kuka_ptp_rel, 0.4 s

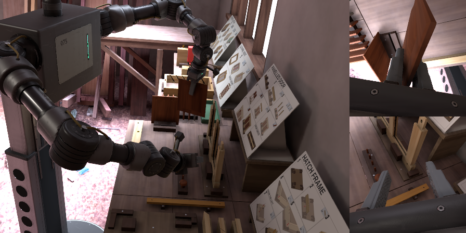R joints 74 27 -106 82 -7 15 -136, 608 -7 249, 19 87 -46, 93 -1 37, 56. L joints 107 58 -124 101 -77 9 -57, 445 473 284, -14 3 -99, -11 -99 -1, 14. Torso joints 911. Base. Camera 878 -1045 1015, -28 83 -49, 93 36 7

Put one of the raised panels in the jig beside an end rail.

R: PTP_REL {A1 0.19, A2 0.14, A3 0.04, A4 0.41, A5 -0.10, A6 -0.22, A7 0.11}
L: PTP_REL {A1 6.42, A2 -14.38, A3 -5.41, A4 -12.39, A5 0.13, A6 7.90, A7 -35.00}
L: GRIP(0.2)
SET_torso({t1 -1.7})
